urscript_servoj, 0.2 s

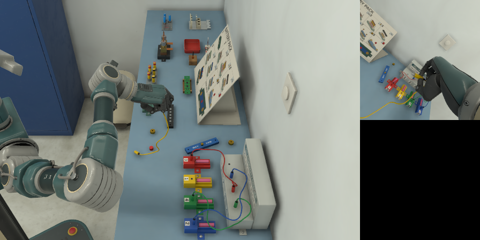R joints 146 55 -112 123 -106 89 -97, 497 -208 327, 28 -12 -95, 88 -36 31, 0, tips 16 38 105, 19 57 108, 6 45 63, -11 43 56, -22 42 51. Torso joints 571. Base. Camera 99 -890 1040, 41 60 -69, 83 -56 1
servoj([2.5404, 0.9657, -1.9604, 2.1413, -1.8567, 1.5576, -1.7016])
rq_move(255)
set_thumb([0.016, 0.038, 0.105])
set_index([0.019, 0.057, 0.108])
set_middle([0.006, 0.045, 0.063])
set_ring([-0.011, 0.043, 0.056])
set_little([-0.022, 0.042, 0.051])
set_torso([0.571])
set_base([0.000, 0.000, 0.0000])

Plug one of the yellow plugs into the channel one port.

servoj([2.5202, 1.0792, -1.9755, 2.1177, -1.9059, 1.4897, -1.8429])
rq_move(254)
set_thumb([0.021, 0.063, 0.087])
set_index([0.026, 0.029, 0.082])
set_base([0.000, 0.000, -0.0002])
